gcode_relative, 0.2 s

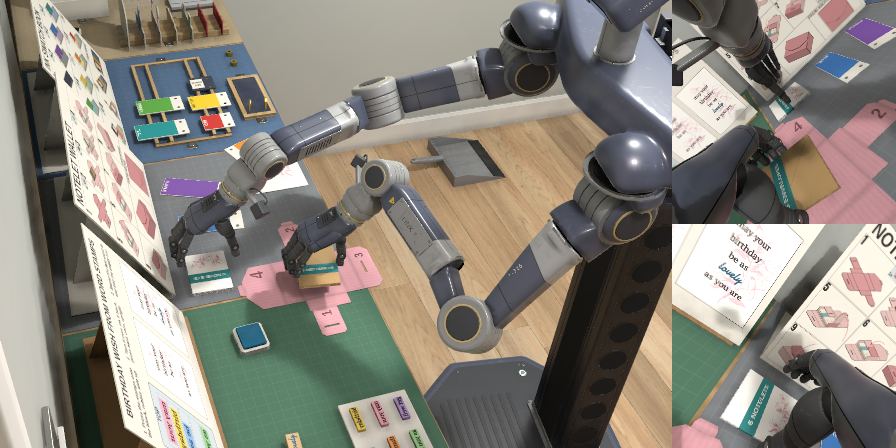R 713 -78 853, 0 0 -100, 99 10 0, 92, tips 15 -6 124, 21 100 125, 4 100 125, -12 101 122, -28 100 105. L 511 -27 861, 0 0 -100, -100 3 0, 74, tips 15 -1 124, 21 -90 125, 4 -91 125, -13 -88 122, -28 -88 109. Base. Camera 744 1200 2055, -16 -73 -66, -98 17 5

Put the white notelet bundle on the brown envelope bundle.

T1 G91 G1 X0.0 Y-0.3 Z0.0 A0.0 B0.0 C0.0 S92.0
T2 G91 G1 X-5.2 Y-14.1 Z-10.3 A0.1 B0.0 C7.1 S59.6
